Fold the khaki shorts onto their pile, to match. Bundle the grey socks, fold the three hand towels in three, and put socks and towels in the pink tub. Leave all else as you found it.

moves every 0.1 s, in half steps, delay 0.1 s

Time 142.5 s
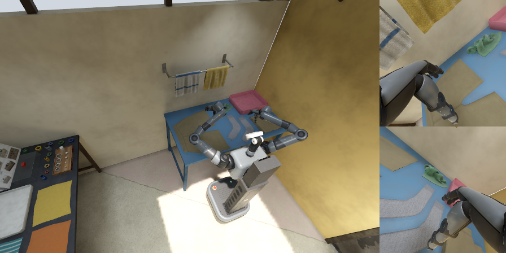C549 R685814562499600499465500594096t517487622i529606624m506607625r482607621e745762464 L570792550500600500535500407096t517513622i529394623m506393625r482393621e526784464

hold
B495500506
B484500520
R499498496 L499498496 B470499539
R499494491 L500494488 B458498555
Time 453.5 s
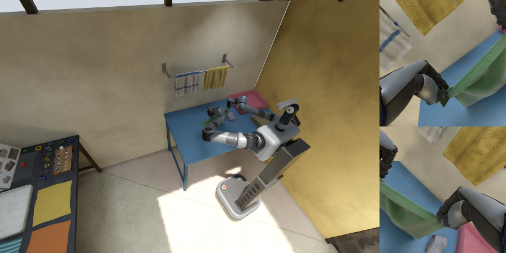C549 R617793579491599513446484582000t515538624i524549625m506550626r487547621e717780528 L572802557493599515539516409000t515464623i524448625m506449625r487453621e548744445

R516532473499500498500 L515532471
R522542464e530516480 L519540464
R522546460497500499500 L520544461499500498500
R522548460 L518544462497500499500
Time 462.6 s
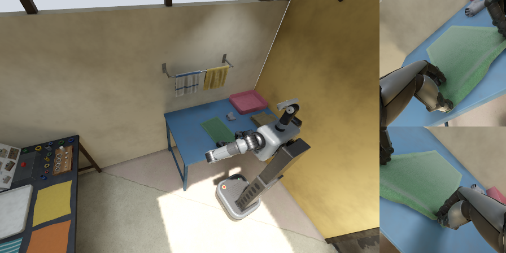C549 R647861525500600500445500583000t515539624i524549625m506550626r487547621e748795489 L602864497498600504544504410048t516488624i526424625m506424625r485424621e557774416

Lt501494499
L500504500
hold
Lt500498500
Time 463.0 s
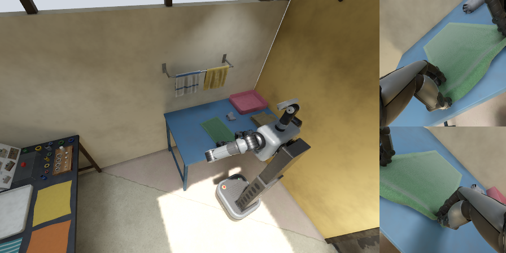C549 R647861525500600500444500583000t515539624i524549625m506550626r487547621e748795489 L602864497500600500543500410040t517481623i526424625m506424625r485424621e557774418

hold
Lt500499500
L500504500t500495500i500505500m500505500r500505500
L499504503t500496500
L498504504i499506500m500505500r501506500
L498504504t500497500i499506500m500505500r501506500
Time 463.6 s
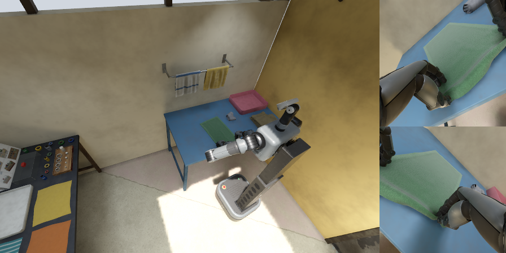C549 R647861525500600500444500583000t515539624i524549625m506550626r487547621e748795489 L602864498500600500543500410033t517478623i526428625m506428624r485428621e557774418

L498504504t500497500i499506500m500505500r501506500
L498504504t500497500i499506500m500505500r501506500
L498504504t500496500i499507499m500505500r501506500
L498504504t500496500i499507499m500505500r501506500
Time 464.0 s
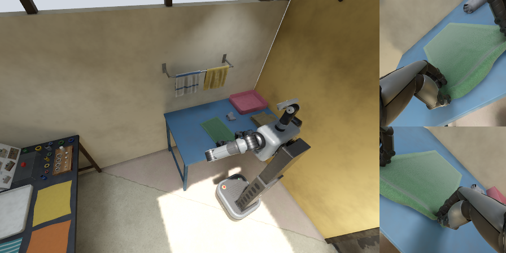C549 R647861525500600500445500583000t515539624i524549625m506550626r487547621e748795489 L602864499500600500543500410025t517475623i525434625m506433624r486435621e557774419

L496504505t500496500i499506500m500505500r501506500
L496504505t500496500i500505500m500505500r501506500
Lt500495500i500505500m500505500r501506499e498498508
L497504502t500495500i499506500m500505500r501506499
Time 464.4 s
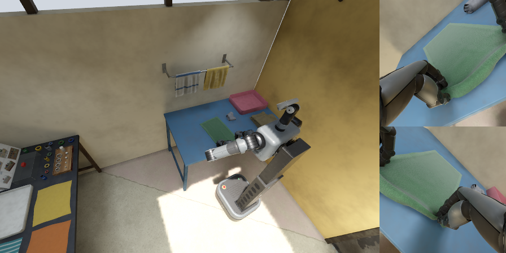C549 R647861525500600500445500583000t515539624i524549625m506550626r487547621e748795489 L601864500500600500543500410015t517472624i525440625m506439624r487443621e557774419

L496506505t500495500i499506500m500505500r501506500
L496506505t500494500i499506500m500505500
L497504502t500495499i499507499m500505500r500505500
L495506503t500497499i499507499m500505500
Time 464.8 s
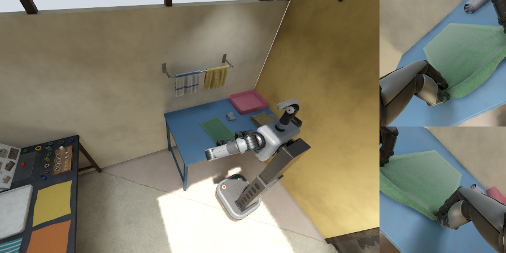C549 R647861525500600500444500583000t515539624i524549625m506550626r487547621e748795489 L601864501500600500543500410008t516470625i524446625m506444625r487450621e557773420

Lm500506500
L497506502i500501500m500506500
Lt501486497i500504498m500503498
Lt503470491i499513495m500506496
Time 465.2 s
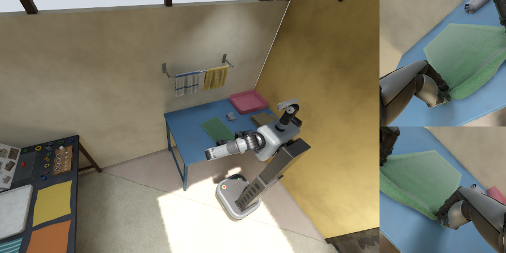C549 R647861525500600500444500583000t515539624i524549625m506550626r487547621e748795489 L600864502500600500543500410006t516473625i524451625m506450626r487452621e557773421

Lt506458481i498521489m500510493
Lt506455478i498524487m500512493
L499506498
Lm500513493
Li498525487
Lm500514493
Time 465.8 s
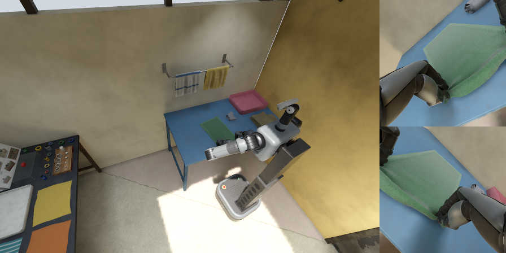C549 R647861525500600500444500583000t515539624i524549625m506550626r487547621e748795489 L600864502500600500543500410002t516468624i524450625m506448625r487452621e557773421

hold
Lt507456477
Lt507455477m500515492
R498496504 L497502499
R495488508 L497492502
R493476512 L493480507500498500500
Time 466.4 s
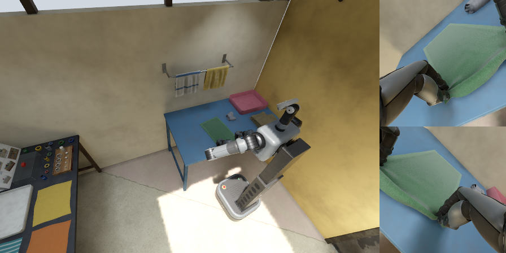C549 R647861526500600500444500583000t515539624i524549625m506550626r487547621e748795489 L600864502500600500543500410002t516469624i524451625m506449625r487452621e556773421

R488466518500498500500 L490466514
R485462521e494494528 L489462517
R486464526 L490464518500498500500
R485466529499498498500 L488468522
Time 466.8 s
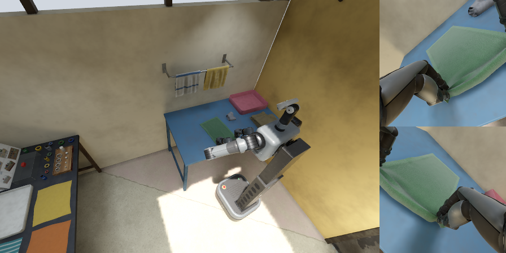C549 R645855529500600500444500583000t515539624i524549624m506550626r487547621e747795493 L598858504500600500544500410002t516468624i524451625m506449625r487452621e555770421

R484468530 L486472523497500499500
R482470531497500499500 L485474524e490480518
R479472533496500498500 L484476527497500499500e490480521
R478474536496500498500 L484480527496500498500
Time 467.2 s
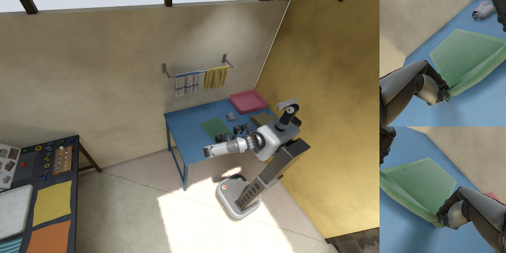C549 R641848536500600499443501582000t515539624i524549624m506550626r487547621e744794498 L595851509500600499545499410002t516468624i524451625m506449625r487452621e553767424

R479478537496500498500 L484482530496500498500
R479484537 L482486531496500498500
R479490537497500499500 L482492531496500498500
R477498539496500498500 L482498531494500499500
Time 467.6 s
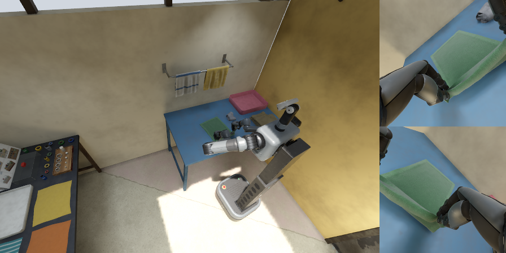C549 R636843544502600496443504582000t515539624i524549624m506550626r487547621e738794504 L592847516502600496545496411002t516469624i524451625m506449625r487452621e551764428

R477506539495500496500 L481504534
R478514540495500496500 L480510535496500498500
R478518540496500498500 L480512532495500496500e504494528
R479520537496500498500 L482514531493500497500
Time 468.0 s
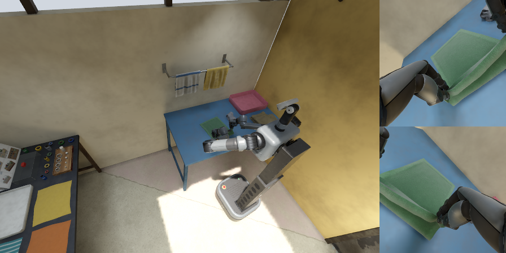C549 R631844552505600493443509582000t515539624i524549625m506550626r487547621e730793510 L587848523503600493545492411002t516469624i524451625m506449625r487452621e552763433

R481522534496500498500 L483516528494500499500
R482526531496500498500 L486518526496500498500
R484530527496500498500 L485520521496500498500
R486534523496500498500 L489526519496500498500
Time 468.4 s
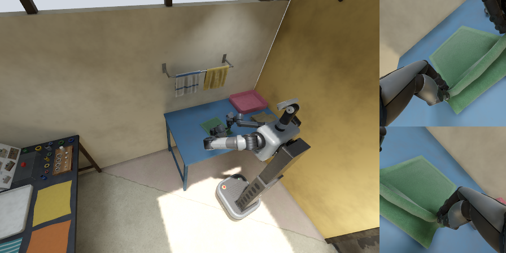C549 R627849560507599489443513581000t515539624i524549625m506550626r487547621e723792514 L584852529506599488545487411002t516469624i524451624m506449625r487452621e553763439

R488538522496500498500e473494513 L489532517496500498500
R490536518496500498500 L492530513496500498500
R494528513 L495524510
R497518507 L496514505498500501500
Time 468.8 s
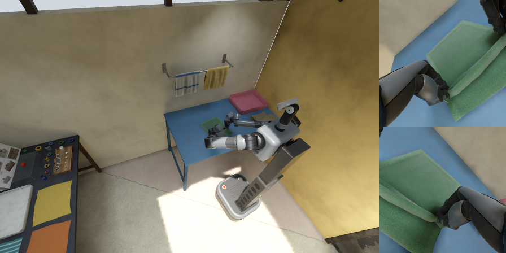C549 R624857564509599486444517581000t515539624i524549625m506550626r487547621e716791516 L581858533508599485544483412002t516469624i524451624m506449625r487452621e556766443

R501508502 L500506500
hold
hold
R500500500499500498500
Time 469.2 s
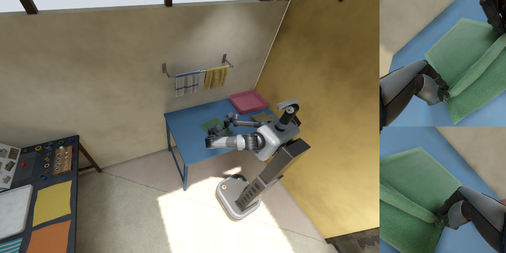C549 R624860565509599486444517581000t515539624i524549625m506550626r487547621e715791516 L581860533507599484544483412002t516469624i524451624m506449625r487452621e557767444

hold
hold
hold
hold
L501498497
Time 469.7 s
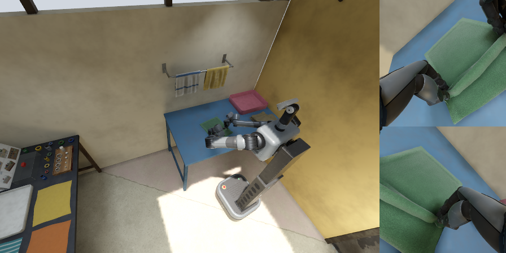C549 R623860565510598486444518581000t515539624i524549625m506550626r487547621e714791516 L581860533507599485544483412002t516469624i524451624m506449625r487452621e557767444

hold
hold
hold
R501500502504500502500 L498500501503502501500
R499500503506500506500t506532484i499483492m500491494r500504500 L498500501507500503500t505462483i499518491m500508495r500496501
